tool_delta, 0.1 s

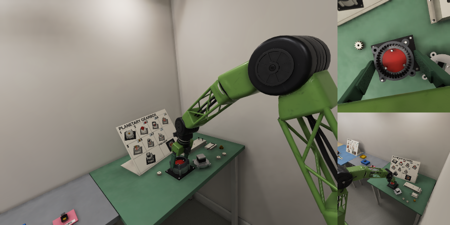R 2 489 777, -22 94 26, 74 0 67, 94. Camera 548, -3 26 97, 99 11 0

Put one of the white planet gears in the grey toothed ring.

R502500494
